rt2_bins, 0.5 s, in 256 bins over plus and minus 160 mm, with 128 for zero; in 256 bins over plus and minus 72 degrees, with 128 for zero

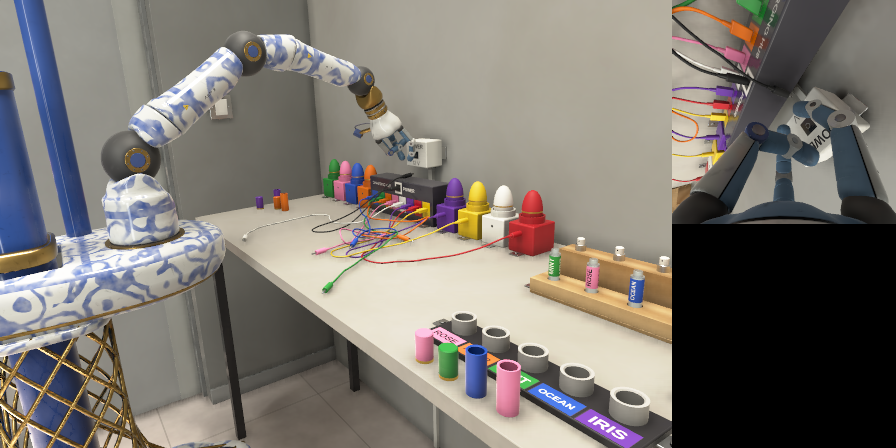R 775 40 171, 50 -2 -87, 87 -2 50, 30, tips 0 28 103, 18 10 147, -18 10 147. Base. Camera -63 -1060 360, 47 85 -26, 86 -50 -7

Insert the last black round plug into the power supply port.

0 132 131 98 128 124 116 201 128 128 128 128 128 128 128 128 128 128 128 128
